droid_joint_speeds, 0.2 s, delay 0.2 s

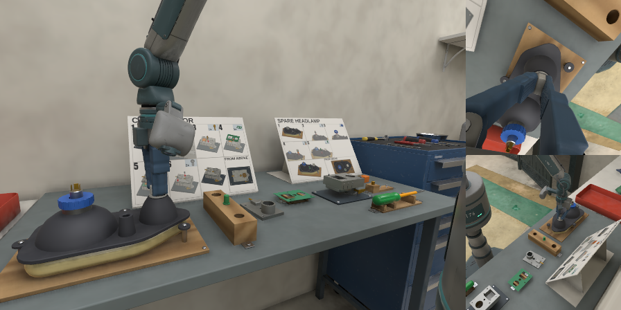R joints -40 59 84 0 38 -70, 511 393 116, -1 0 -100, -94 -34 1, 12. Torso joints 351. Base. Camera -5 393 285, 93 -31 -18, -31 -95 2

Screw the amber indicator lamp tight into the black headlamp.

[0.00, 0.00, 0.00, 0.01, 0.00, 0.23, 1.00, 0.000, 0.000, 0.000, 0.00]
